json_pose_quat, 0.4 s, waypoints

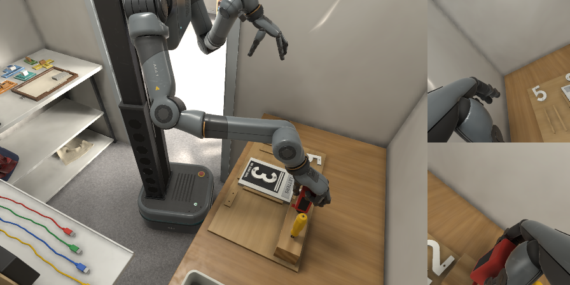R 588 -481 195, -1 1 -100, 95 -31 -2, 44, tips 17 16 124, 26 76 125, 6 77 125, -13 40 66. L 437 -28 424, 0 0 -100, -100 0 0, 96, tips 17 13 122, 29 -106 123, 6 -107 125, -18 -107 121. Base. Camera 350 -965 875, -8 70 -71, 99 12 1
{"right": {"position": [0.588, -0.481, 0.195], "rotation": [0.009, -0.809, -0.588, 0.001], "gripper": 0.044, "thumb": [0.017, 0.016, 0.124], "index": [0.026, 0.076, 0.125], "middle": [0.006, 0.077, 0.125], "ring": [-0.013, 0.040, 0.066]}, "left": {"position": [0.437, -0.028, 0.424], "rotation": [0.000, -0.707, 0.707, 0.000], "gripper": 0.096, "thumb": [0.017, 0.013, 0.122], "index": [0.029, -0.106, 0.123], "middle": [0.006, -0.107, 0.125], "ring": [-0.018, -0.107, 0.121]}, "base": [0.000, 0.000, 0.000]}

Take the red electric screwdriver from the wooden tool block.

{"right": {"gripper": 0.025, "thumb": [0.017, 0.023, 0.123], "index": [0.026, 0.072, 0.124], "middle": [0.006, 0.071, 0.124], "ring": [-0.013, 0.040, 0.067]}}
